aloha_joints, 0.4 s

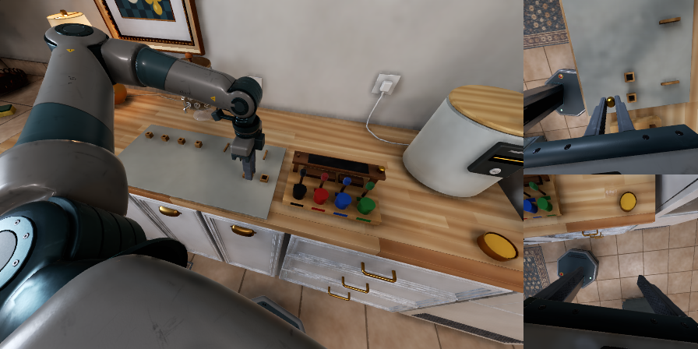R joints 157 78 -129 129 -64 103 -130, 370 -425 1226, 0 0 -100, 0 -100 0, 128. L joints 105 57 -111 132 -89 78 -3, 454 275 1027, 0 0 -100, 97 25 0, 20. Torso joints 782. Base. Head 30 50. Camera 120 38 1503, 56 32 -77, 50 -87 0
[1.838, 0.993, -1.942, 2.297, -1.558, 1.362, -0.044, 0.15, 2.738, 1.358, -2.254, 2.251, -1.110, 1.799, -2.275, 1.00, 0.782, 0.000, 0.000, 0.000, 0.523, 0.870]

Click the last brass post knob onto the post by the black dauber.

[1.870, 0.762, -1.874, 2.011, -1.416, 1.391, -0.116, 0.00, 2.739, 1.360, -2.254, 2.252, -1.109, 1.800, -2.275, 1.00, 0.783, 0.000, 0.000, 0.000, 0.522, 0.870]
